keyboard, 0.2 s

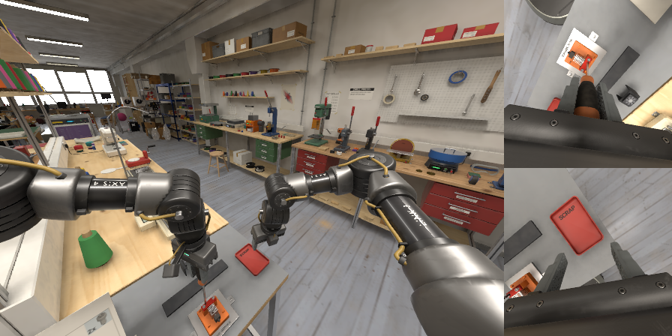R 46 525 473, -11 95 29, 93 0 37, 69. L -149 465 311, 0 100 -1, -90 0 43, 29. Base. Camera 672, 0 40 91, 100 0 0

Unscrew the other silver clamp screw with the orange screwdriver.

L> r14 e1 x29
